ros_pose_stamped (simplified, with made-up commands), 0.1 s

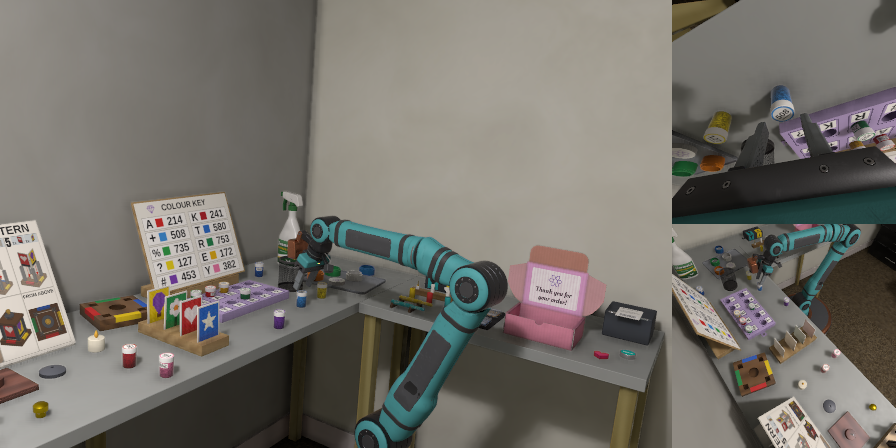R 441 40 1016, 41 4 -91, -10 99 0, 46. Camera -1062 1256 1609, 73 -65 -19, -66 -75 7
pose: {position: {x: 0.4410, y: 0.0397, z: 1.0159}, orientation: {x: -0.051, y: 0.976, z: 0.011, w: 0.212}}
gripper: {position: 0.0456}

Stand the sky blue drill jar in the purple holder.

pose: {position: {x: 0.4411, y: 0.0396, z: 1.0127}, orientation: {x: -0.051, y: 0.976, z: 0.011, w: 0.212}}
